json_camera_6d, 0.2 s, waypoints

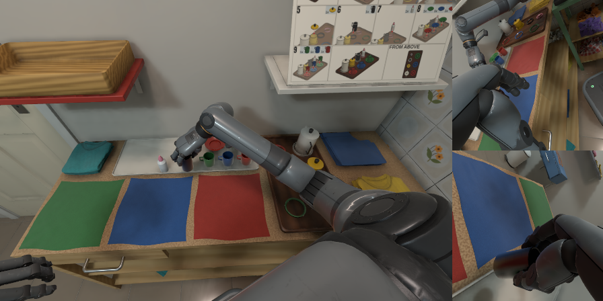R -140 25 716, -22 41 88, -84 39 -39, 36, tips 17 28 126, 27 82 127, 6 80 129, -14 42 56. L -370 266 327, 0 67 75, -79 45 -41, 96, tips 17 13 122, 29 -106 123, 6 -107 125, -18 -107 121. Base. Head -28 48. Camera 659, 0 -67 -74
{"right": {"position": [-0.140, 0.025, 0.716], "rotation": [0.503, 0.824, -0.260, -0.835, 0.385, -0.393], "gripper": 0.036, "thumb": [0.017, 0.028, 0.126], "index": [0.027, 0.082, 0.127], "middle": [0.006, 0.080, 0.129], "ring": [-0.014, 0.042, 0.056]}, "left": {"position": [-0.370, 0.266, 0.327], "rotation": [0.612, 0.591, -0.526, -0.791, 0.455, -0.409], "gripper": 0.096, "thumb": [0.017, 0.013, 0.122], "index": [0.029, -0.106, 0.123], "middle": [0.006, -0.107, 0.125], "ring": [-0.018, -0.107, 0.121]}, "base": [0.000, 0.000, 0.000], "head": [-0.490, 0.839]}

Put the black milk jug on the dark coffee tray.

{"right": {"position": [-0.133, 0.036, 0.709], "rotation": [0.388, 0.868, -0.309, -0.903, 0.292, -0.315], "gripper": 0.022, "thumb": [0.019, 0.044, 0.122], "index": [0.025, 0.074, 0.127], "middle": [0.006, 0.072, 0.128], "ring": [-0.013, 0.042, 0.056]}, "left": {"position": [-0.370, 0.266, 0.327], "rotation": [0.612, 0.591, -0.526, -0.791, 0.455, -0.409], "gripper": 0.096, "thumb": [0.017, 0.013, 0.122], "index": [0.029, -0.106, 0.123], "middle": [0.006, -0.107, 0.125], "ring": [-0.018, -0.107, 0.121]}, "base": [0.000, 0.000, 0.000], "head": [-0.488, 0.838]}
